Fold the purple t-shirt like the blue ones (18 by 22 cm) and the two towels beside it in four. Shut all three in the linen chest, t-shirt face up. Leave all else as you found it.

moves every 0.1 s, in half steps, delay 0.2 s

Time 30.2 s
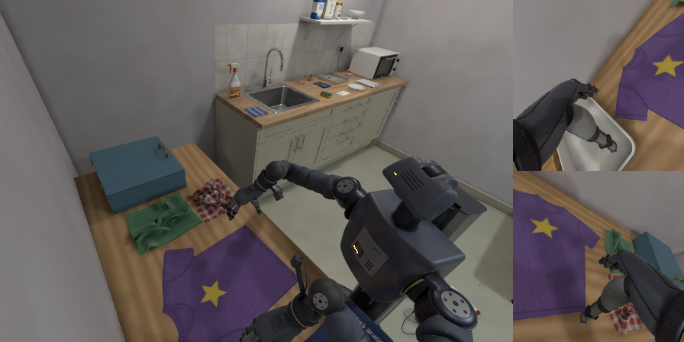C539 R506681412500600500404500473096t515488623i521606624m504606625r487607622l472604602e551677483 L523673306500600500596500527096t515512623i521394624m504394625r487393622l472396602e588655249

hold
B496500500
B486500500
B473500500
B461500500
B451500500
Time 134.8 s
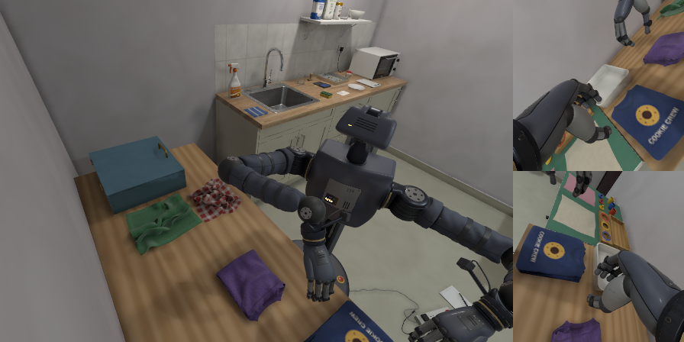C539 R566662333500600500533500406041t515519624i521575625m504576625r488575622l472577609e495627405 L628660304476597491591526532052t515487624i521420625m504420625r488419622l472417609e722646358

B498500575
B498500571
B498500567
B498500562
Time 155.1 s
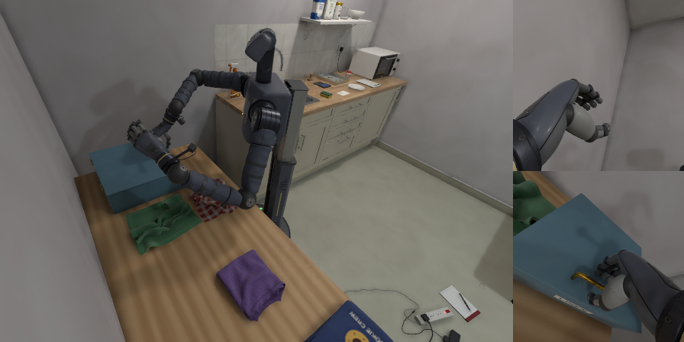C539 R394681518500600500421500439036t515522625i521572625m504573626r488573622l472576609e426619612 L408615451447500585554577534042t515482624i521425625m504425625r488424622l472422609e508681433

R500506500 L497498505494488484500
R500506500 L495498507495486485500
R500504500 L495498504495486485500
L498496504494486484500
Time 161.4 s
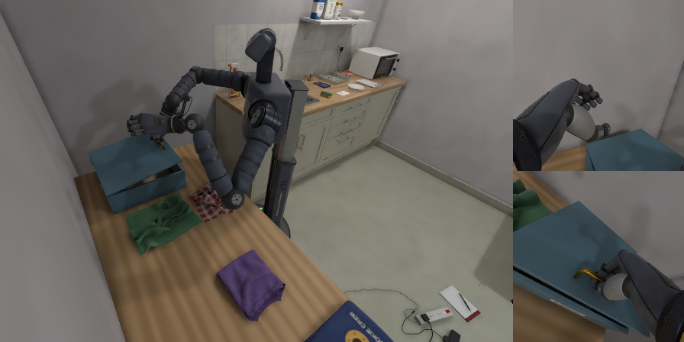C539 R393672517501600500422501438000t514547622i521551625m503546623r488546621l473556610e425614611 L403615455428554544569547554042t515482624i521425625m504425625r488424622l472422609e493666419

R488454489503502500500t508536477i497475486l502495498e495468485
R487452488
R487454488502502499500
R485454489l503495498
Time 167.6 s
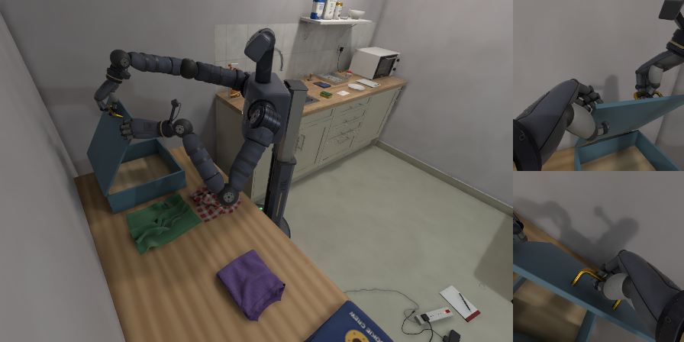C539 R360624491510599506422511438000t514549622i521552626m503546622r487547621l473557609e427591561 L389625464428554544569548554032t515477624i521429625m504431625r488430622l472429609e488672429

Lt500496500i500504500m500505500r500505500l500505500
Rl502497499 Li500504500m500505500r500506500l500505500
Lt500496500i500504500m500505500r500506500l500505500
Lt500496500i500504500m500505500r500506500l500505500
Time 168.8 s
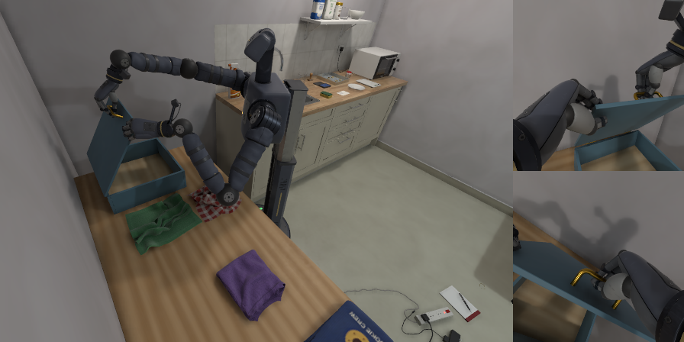C539 R360624491509599506422511438000t514549622i521552625m503545622r487547621l473558609e426591561 L389625464428554544569548554008t515467624i521445626m504443626r488442622l472447609e488672429

Lt502480494i499509496m500506498r500502499
Lt502479492i499511495m500507497r500503499
hold
Rr501497499 Li499511496m501508497l500501500
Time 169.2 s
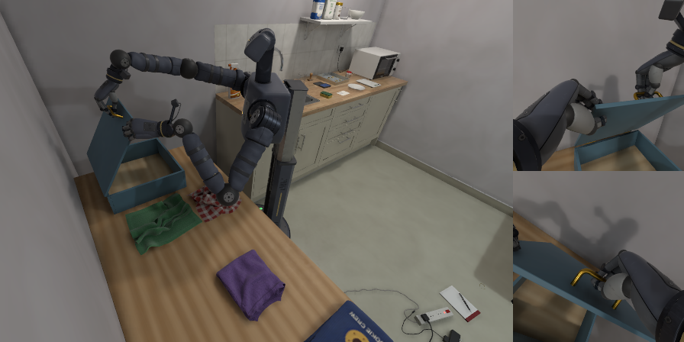C539 R360624491509599506422511438000t514549622i521552625m503545622r487547621l473558609e426591561 L389625464428554544569548554005t515464624i521445625m504444625r487443621l472448609e488672429

Li499511496
hold
R504494502t507520490i498482491m501496498r500498499l500498500
Rt501502499i500498499m500499500r500500499l500499500
R503492500t500499500i500501500m500501500r500502500l500502500
R500494500t500498500i500502500m500503500r500503500l500502500
R500498500t500497500i500502500m499505500r500504500l501503500
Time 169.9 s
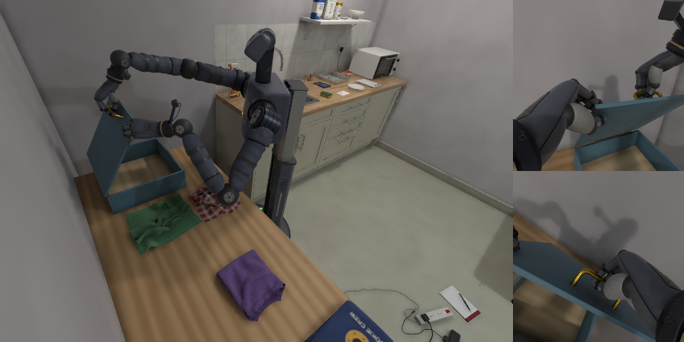C539 R360624491509599506422511438000t514547622i522554626m503546623r487547621l472558610e427591561 L389625464428554544569548554004t515464624i521446625m504444626r487443621l472449609e488672429

R499500498t500493500i500506499m499509501r500508500l500505500
Rt500485501i500510500m499514502r500515500l500511500
R499500498t500484501i499508500m501513502r499514501l500507500 L504494502
Rt500489501m501510501r500508500l500502500
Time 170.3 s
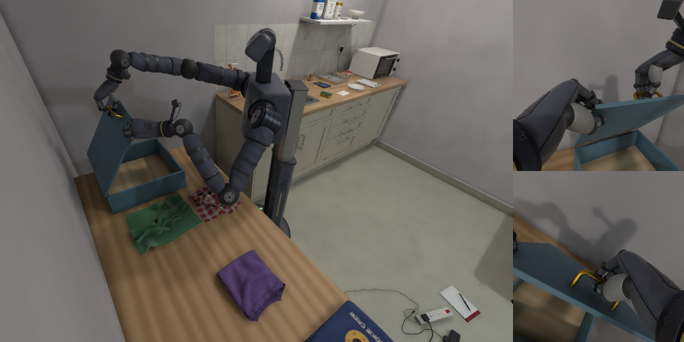C539 R359623490508599506422510439000t515543623i522556626m502550623r487552621l473562609e427591560 L389625464428554544569548554004t514464624i521446625m504444626r487443622l472449609e488672429

Rm502505501r500503500
R503500500t500499501
hold
hold
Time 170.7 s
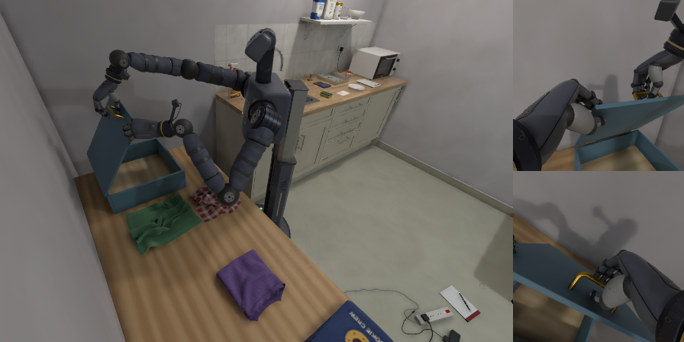C539 R359623490508599506422510439020t515529624i521564626m503564625r487565622l472568610e427591559 L389625464428554544569548554004t514464624i521446625m504445626r487443621l472449609e488672429

hold
hold
R505498503
Lt504479493i499510496m500508496r501503499
hold
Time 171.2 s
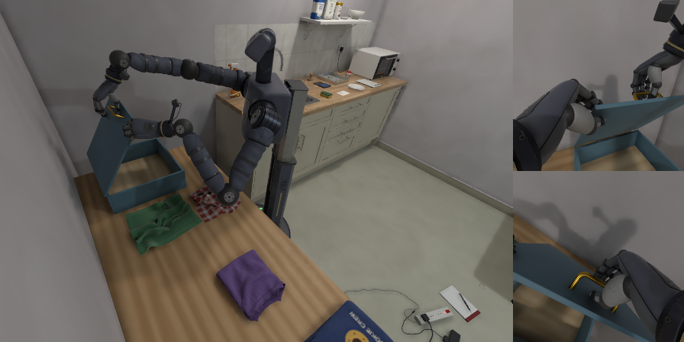C539 R359624490508599506422510439021t515529625i521564626m504564625r487565622l472567610e427591558 L389625464428554544569548554004t514465624i521446625m504445626r487443621l472449609e488672429

hold
hold
R503484500498500504500
R504466502495500507500
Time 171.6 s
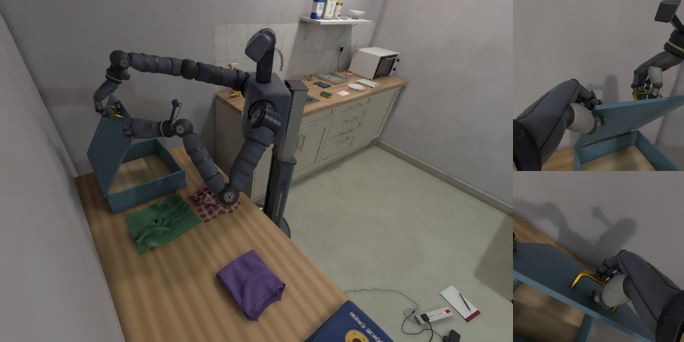C539 R359624490508599506422510439021t515529625i521564626m504564625r487565622l472567610e427591559 L389625464428554544569548554004t514465624i520446625m503445626r488444621l472449609e488672429

R505450506491500511500
R508440506491500513500e498472541
R516438512491500513500
R527444519491500511500
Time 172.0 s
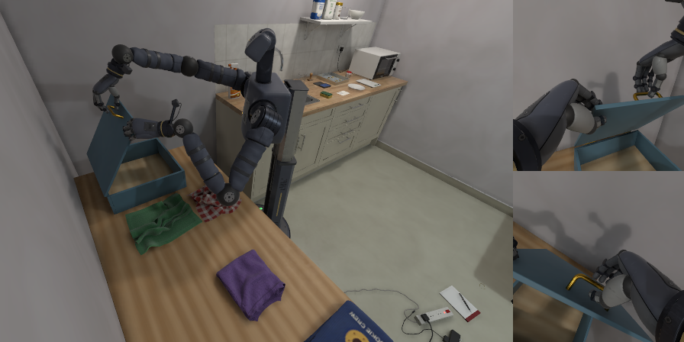C539 R359614490500600501421501438020t515529625i521564626m504564625r487565622l472567610e426587566 L389625464428554544569548554004t514465624i520446625m503445626r488444621l472449609e488672429

R538460528492500507500
R547476536494500505500
R553492536 Lt505479492i500509497r500502499
R554500535e504492565
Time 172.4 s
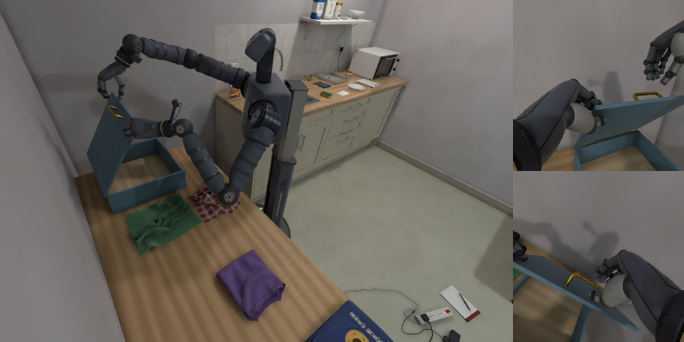C539 R367605496494600495421492439020t515529625i521564626m504564625r487565622l472567610e425584581 L389625464428554544569548554004t514465624i520446625m503445626r488444621l472449609e488672429

R556504534500500500500
R557506532
R557510532
R556512531502500499500
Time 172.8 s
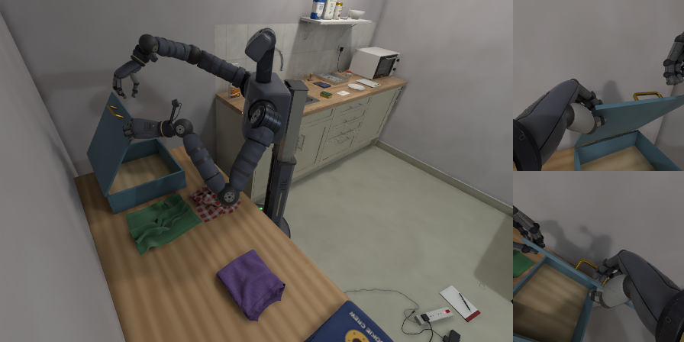C539 R379606503493600494421491439020t515529625i521564626m504564625r487565622l472567610e426583595 L390625464428554544569548554004t514465624i521446625m503445626r488444621l472449609e488672429

R555516527503500497500
R555522524503500495500e508500530
R552530521503500495500e508502530
R550536518503500495500e505506524
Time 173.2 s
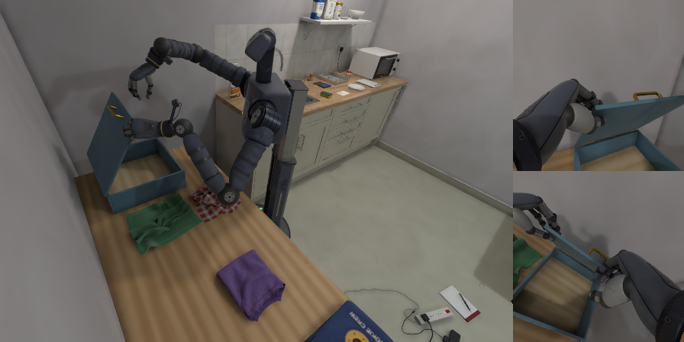C539 R389609509494600495421492439020t515529625i521564626m504564625r487565622l472567610e427583602 L390625464428554544569548554004t514465624i521446625m503445626r488444621l472449609e488672429

R547540515
R545544512503498497500
R540548510505498496500 Lt506479491m501508495
R539548508503500495500
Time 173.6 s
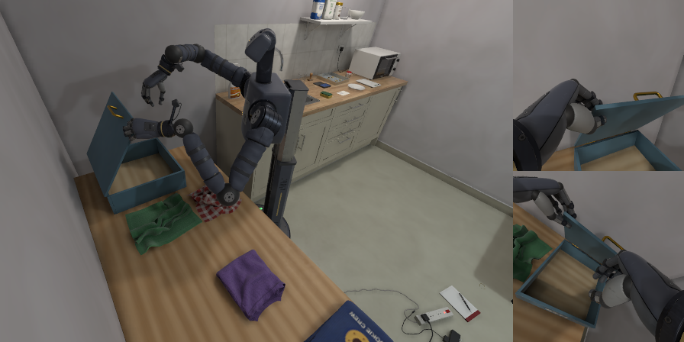C539 R401619513497600498421496439020t515529625i521564626m504564625r487565622l472567610e429585609 L390625464428554544569548554004t514465624i521446625m503445626r488444621l472449609e488672429

R534544505
R530538504502500499500
R523528502502500499500
R517520501502500499500
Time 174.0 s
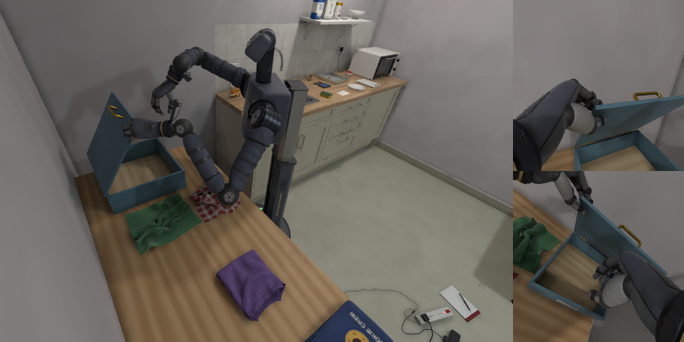C539 R408629514499600500421499439020t515529625i521564626m504564625r487565622l472567610e428589610 L389625464428554544569548554004t514465624i521446625m503445625r488444621l472449609e488672429

hold
hold
hold
L499490496502500499500
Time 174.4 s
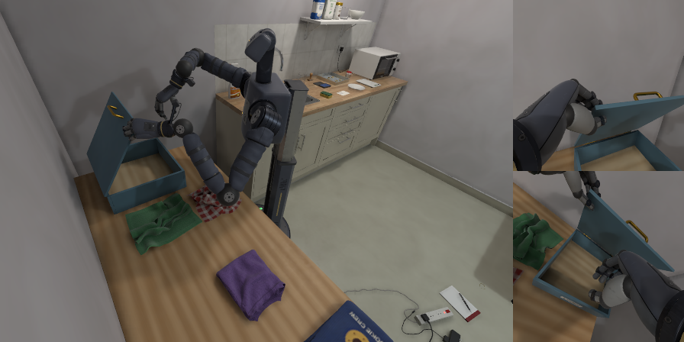C539 R410632514500600500421500439020t515529625i521564626m504564625r487565622l472567610e428590610 L389625464428554544569548554004t514465624i521446625m503445625r488444621l472449609e488672429

L491484489503502497500
R501500502 L483480483506502498500
L477476480507500496500t506478492r500501500
L475472477506500495500
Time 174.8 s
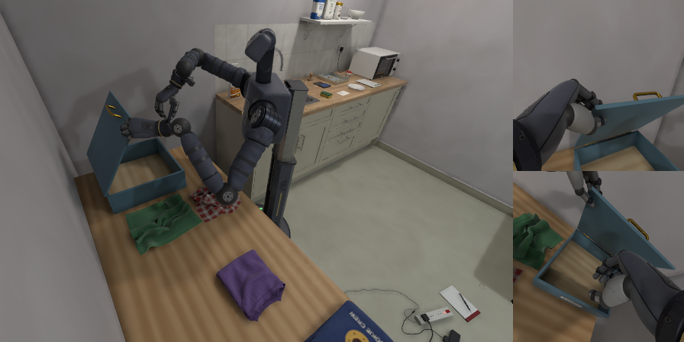C539 R410632514500600500421500439020t515529625i521564626m504564625r487565622l472567610e428590610 L387623462429554545570547554004t514465624i521446625m503445625r488444621l472449609e487670428

L475474477506500495500
L475476477506500495500
L475478477508502493500
L473478475509502495500
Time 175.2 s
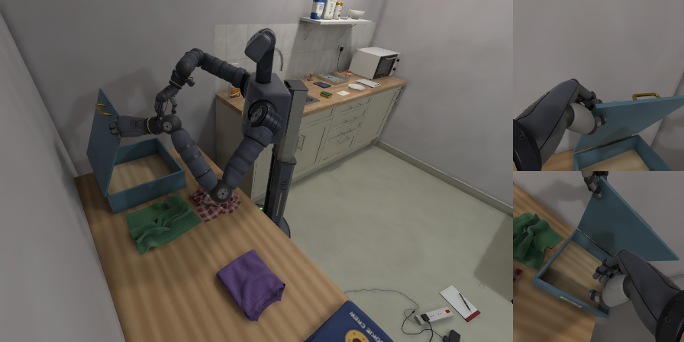C539 R410632514500600500421500439020t515529625i521564626m504564625r487565622l472567610e428590610 L381619457431554548572541556004t515464624i521446626m503445625r488444621l472449609e481666427

L471478475507500496500i499510496m501507497r500502499e479474491
L471480475507500496500
L473482475506500495500
L472482477506500495500
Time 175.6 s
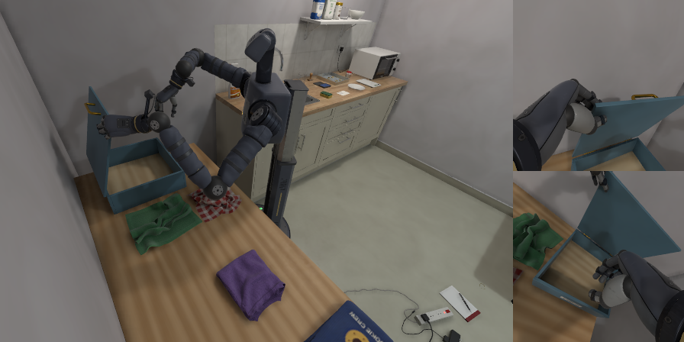C539 R410632514500600500421500439020t515529625i521564626m504564625r487565622l472567610e428590610 L374616452434555552574535558004t515464624i521445626m504446625r488445621l472449609e476660425

L471484475507500496500
L471486475507500496500
L471486475506500495500
L471488475506500495500
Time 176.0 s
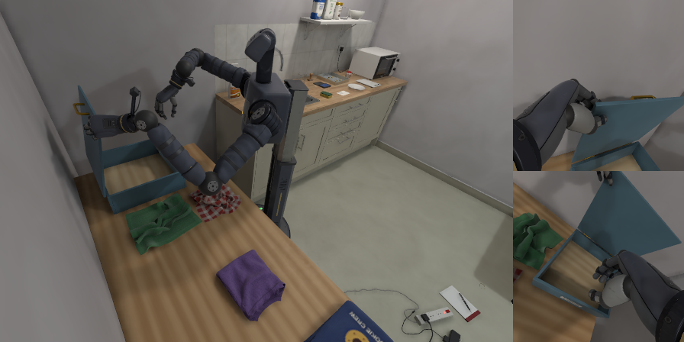C539 R410632514500600500421500439020t515529625i521564626m504564625r487565622l472567610e428590610 L367614446437554555576528559004t516464624i521445626m504446625r488446621l472449609e471655425

L471492475507500496500t503479492i500511495
L471494475507500496500
L471494475506500495500
L473496478505500496500
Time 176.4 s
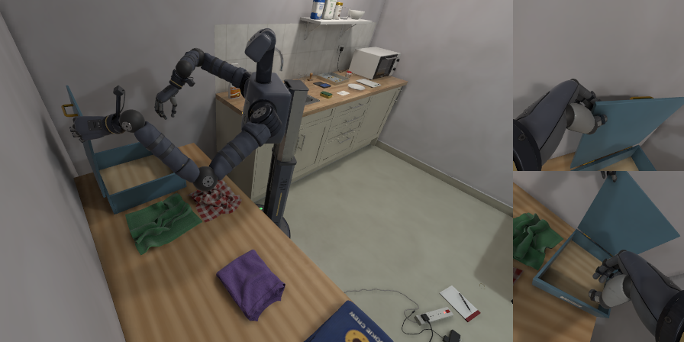C539 R410632514500600500421500439020t515529625i521564626m504564625r487565622l472567610e428590610 L360612440439554559577522560004t516464624i521445626m504446625r488446620l472449609e467650426

L477496480504500499500
R503498500 L484496485504500499500
L489494491503500497500
L496494495
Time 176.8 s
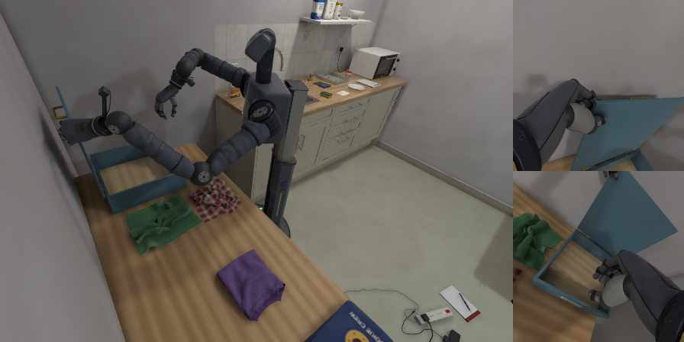C539 R410632514500600500421500439020t515529625i521564626m504564625r487565622l472567610e428590610 L354612436441553561578517560004t516464624i522444626m504446625r488446620l472449609e463645426

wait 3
Lt502480492m500505497
L501496502
L500496500
hold
hold
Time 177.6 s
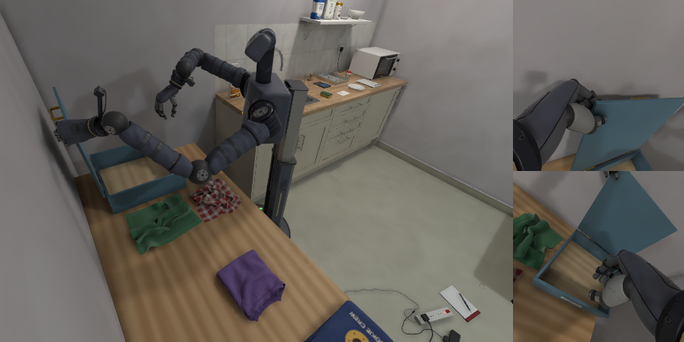C539 R410632514500600500421500439020t515529625i521564626m504564625r487565622l472567610e428590610 L352612435442553561578516560004t516464624i522444626m504446624r488446620l472449609e461643427

L497496497
L493496495
L492496494503500500500
L492496494t501480492i499513495m501505498
